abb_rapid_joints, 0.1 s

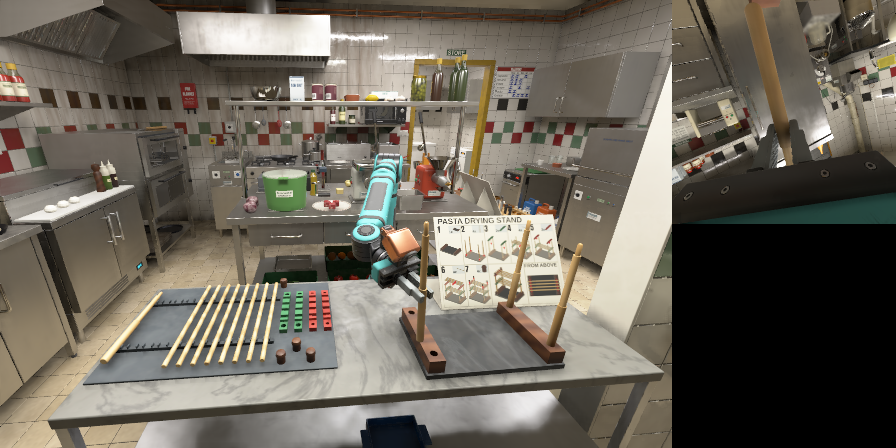R joints 40 -3 110 93 43 -98, 705 -335 215, 98 8 -18, -6 99 10, 17. Base. Camera 1146 -753 589, -85 40 -34, 42 91 0
MoveAbsJ [39.6,-3.2,110.3,92.8,43.2,-98.2], vmax, fine, tool0;
g_MoveTo 16.6;
Set_base [0.0,0.0,0.0];

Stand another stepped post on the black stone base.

MoveAbsJ [35.7,-2.7,110.7,97.0,41.2,-106.8], vmax, fine, tool0;
g_MoveTo 8.8;
